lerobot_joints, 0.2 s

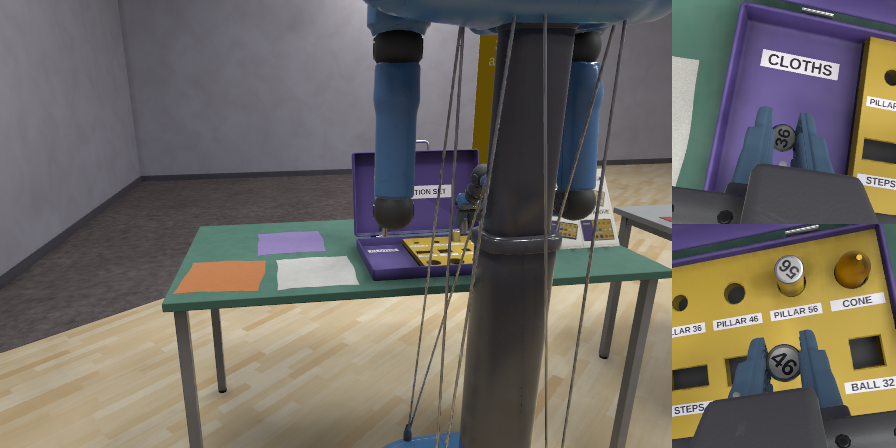R joints -17 -15 113 -11 -65 19, 461 -141 130, 57 -1 -82, -1 -100 0, 25. L joints -16 -15 113 -10 -65 17, 461 138 131, 57 -1 -82, -1 -100 0, 19. Torso joints 801. Base. Camera -1019 524 594, 95 -14 -29, -15 -99 -1
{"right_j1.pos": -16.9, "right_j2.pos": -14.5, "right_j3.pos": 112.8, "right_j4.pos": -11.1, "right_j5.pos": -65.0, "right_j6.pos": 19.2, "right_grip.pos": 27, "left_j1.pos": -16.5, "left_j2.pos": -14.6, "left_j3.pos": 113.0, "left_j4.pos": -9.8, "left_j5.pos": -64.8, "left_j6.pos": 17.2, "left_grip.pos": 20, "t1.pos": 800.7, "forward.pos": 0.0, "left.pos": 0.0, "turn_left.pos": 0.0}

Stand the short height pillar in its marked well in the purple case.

{"right_j1.pos": -17.2, "right_j2.pos": -14.5, "right_j3.pos": 112.9, "right_j4.pos": -11.3, "right_j5.pos": -65.1, "right_j6.pos": 19.5, "right_grip.pos": 0, "left_j1.pos": -16.2, "left_j2.pos": -14.7, "left_j3.pos": 113.1, "left_j4.pos": -9.6, "left_j5.pos": -64.7, "left_j6.pos": 16.9, "left_grip.pos": 1, "t1.pos": 800.8, "forward.pos": 2.7, "left.pos": -35.1, "turn_left.pos": 0.0}
